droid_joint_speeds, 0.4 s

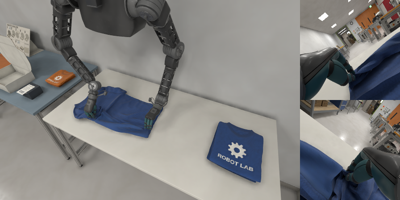R joints 2 33 -83 85 -39 -52 106, 210 -124 838, 0 1 -100, 100 6 0, 0, tips 14 42 125, 22 52 126, 4 51 125, -12 47 121. L joints -40 11 -13 60 19 50 -7, 122 261 840, 51 -1 -86, -86 1 -51, 0, tips 17 -40 124, 21 -53 126, 2 -47 125, -13 -47 122. Torso joints 687. Base. Camera 725 602 1745, -64 -34 -69, -46 89 0

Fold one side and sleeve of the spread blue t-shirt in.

[-0.03, 0.27, 0.05, 0.49, 0.13, -0.15, -0.20, 1.00, 0.000, 0.000, 0.000, 0.000, 0.000, 0.000, 0.000, 0.000, 0.000, 0.000, 0.000, 0.000, -0.22, 0.04, 0.07, 0.46, 0.03, -0.23, -0.08, 1.00, 0.000, 0.000, 0.000, 0.000, 0.000, 0.000, 0.000, 0.000, 0.000, 0.000, 0.000, 0.000, 0.000, 0.000, 0.000, 0.000]
